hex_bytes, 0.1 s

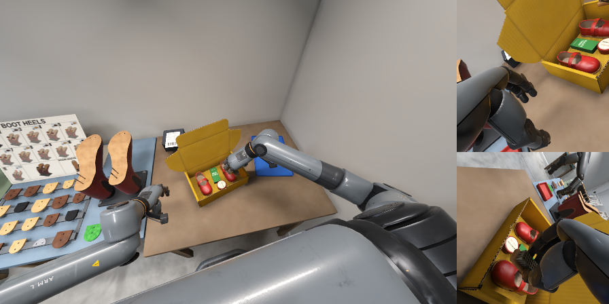R 29 596 373, -12 95 28, -91 0 -41, 15, tips 16 31 123, 25 63 124, 6 61 124, -13 57 121. L -249 576 204, -1 100 0, 9 0 -100, 62, tips 17 -8 123, 27 -86 124, 6 -86 125, -16 -87 121. Base. Head -17 52. Camera 714, 0 78 62, 100 0 0

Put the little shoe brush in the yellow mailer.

798926835800800800FFB80881C7FA7FF7EF7FE8008008008007F27F38008008008008008005B0800800800800800800800800800800800800800800800800800
